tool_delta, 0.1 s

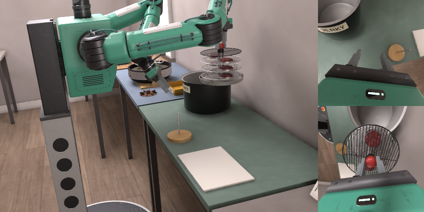R 261 312 1610, 0 100 0, 83 0 56, 30. L -1 495 1608, 57 82 -5, -9 0 -100, 60. Base. Camera 677, -3 34 94, 100 8 0

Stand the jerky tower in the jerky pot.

R546515495500500500470 L499500500 B500500500
